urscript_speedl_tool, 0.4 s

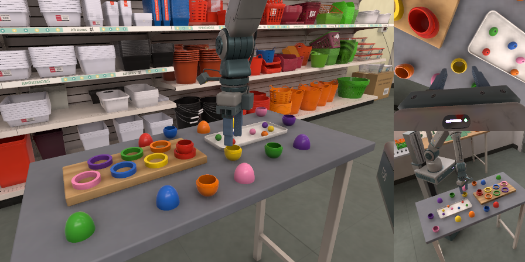R 86 238 574, 0 100 0, 46 0 89, 60. Base. Camera 304, -1 36 93, 100 4 0

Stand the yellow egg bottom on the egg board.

speedl(in_tool([-0.001, 0.000, 0.012, 0.00, 0.00, 0.00]), a=5)
rq_move(115)
set_base([0.000, 0.000, 0.000])
